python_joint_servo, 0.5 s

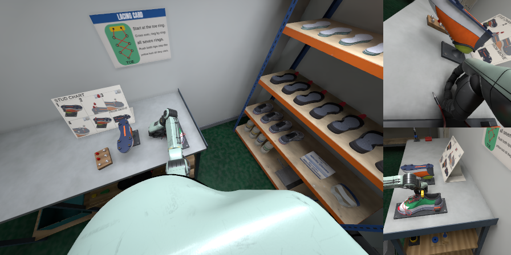R joints 18 27 71 36 -89 -75, 661 -61 4, 0 0 -100, 52 86 0, 0, tips 21 47 128, 26 64 130, 8 54 74, -14 52 66. Torso joints 712. Base. Camera 94 -36 822, 51 -28 -81, -48 -88 0
arm.servo_j([0.318, 0.475, 1.240, 0.626, -1.554, -1.303])
arm.gripper.move(0.000)
arm.move_thumb(0.021, 0.047, 0.128)
arm.move_index(0.026, 0.064, 0.130)
arm.move_middle(0.008, 0.054, 0.074)
arm.move_ring(-0.014, 0.052, 0.066)
torso.move(0.712)
base.move(0.000, 0.000, 0.000)

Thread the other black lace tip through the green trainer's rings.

arm.servo_j([0.319, 0.351, 1.537, 0.521, -1.497, -0.904])
arm.gripper.move(0.005)
arm.move_thumb(0.022, 0.040, 0.129)
arm.move_index(0.024, 0.074, 0.131)
arm.move_middle(0.008, 0.052, 0.090)
arm.move_ring(-0.013, 0.049, 0.079)
